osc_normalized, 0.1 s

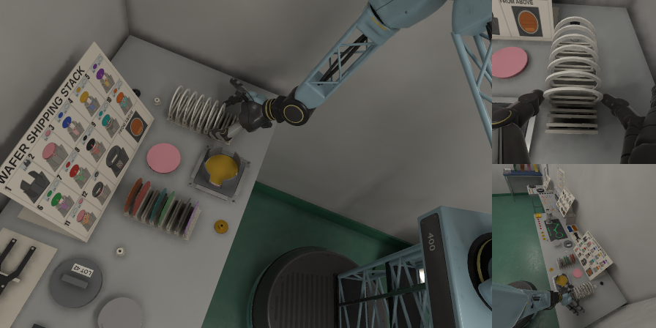R 595 -470 61, 68 -18 -71, -25 -97 1, 97, tips 0 -63 176, 30 124 157, 0 57 178, -30 123 158. Camera 640 159 1008, -13 -45 -88, -98 -9 19

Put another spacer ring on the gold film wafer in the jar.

[0.000, 0.000, 0.000, 0.000, 0.000, 0.000, -0.23, 0.000, 0.014, 0.000, 0.000, -0.017, 0.018, 0.000, -0.015, 0.000, 0.000, -0.015, 0.006]
